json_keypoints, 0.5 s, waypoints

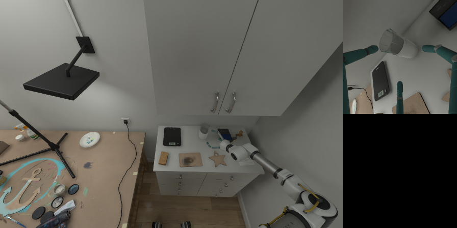R 702 -353 1029, 80 24 -55, -52 -17 -84, 110, tips 0 -61 200, 54 31 200, -54 31 200. Base. Head 0 45. Camera 65 -11 1948, 71 0 -71, 0 -100 -1
{"arm": {"points": [605.3, -381.8, 1094.7, 735.4, -341.6, 1083.9, 667.7, -363.6, 974.6], "thumb": [0.0, -60.8, 199.7], "index": [53.6, 30.8, 199.8], "middle": [-53.9, 31.2, 199.7]}, "base": [0.0, 0.0, 0.000], "head": [0.001, 0.786]}

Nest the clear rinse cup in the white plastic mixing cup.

{"done": true}
